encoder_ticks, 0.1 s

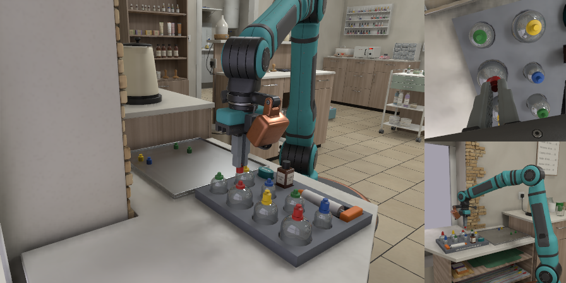R joints -40 8 103 0 69 -63, 572 422 840, 0 0 -100, -97 -22 0, 9. Camera 903 1016 1096, -38 -87 -30, -92 40 2
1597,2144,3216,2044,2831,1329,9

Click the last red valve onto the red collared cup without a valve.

1588,2161,3202,2047,2824,1338,0
